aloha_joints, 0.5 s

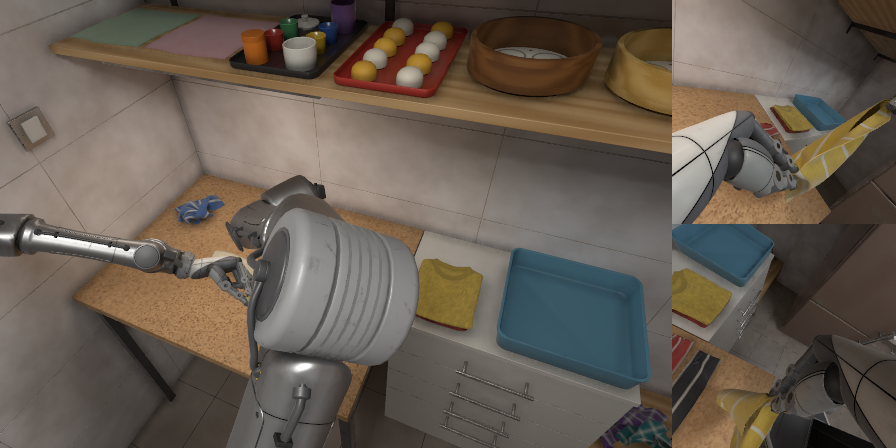R joints 139 41 -129 107 136 -64 155, 591 -106 1159, 6 43 -90, -13 -89 -43, 0, tips 17 43 136, 26 54 136, 8 50 134, -11 46 60. L joints 85 68 -96 115 138 -7 24, 595 87 1032, -31 -80 -52, -95 31 9, 0, tips 17 -42 136, 26 -54 136, 9 -53 136, -11 -46 60. Torso joints 748. Base. Camera 176 -370 1806, 64 33 -69, 41 -91 -5
[1.475, 1.194, -1.672, 2.009, 2.408, -0.131, 0.417, 0.00, 0.017, -0.042, 0.136, 0.026, -0.054, 0.136, 0.009, -0.053, 0.136, -0.011, -0.046, 0.060, 2.428, 0.721, -2.246, 1.870, 2.370, -1.121, 2.710, 0.00, 0.017, 0.043, 0.136, 0.026, 0.054, 0.136, 0.008, 0.050, 0.134, -0.011, 0.046, 0.060, 0.748, 0.000, 0.000, 0.000]

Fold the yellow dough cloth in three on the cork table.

[1.895, 1.094, -2.044, 1.990, 2.374, -0.261, 0.641, 0.00, 0.020, -0.066, 0.127, 0.023, -0.043, 0.132, 0.006, -0.044, 0.131, -0.011, -0.046, 0.060, 2.404, 0.799, -2.259, 1.949, 2.310, -1.022, 2.653, 0.00, 0.020, 0.066, 0.128, 0.022, 0.043, 0.132, 0.006, 0.043, 0.131, -0.011, 0.045, 0.061, 0.748, 0.000, 0.000, 0.000]
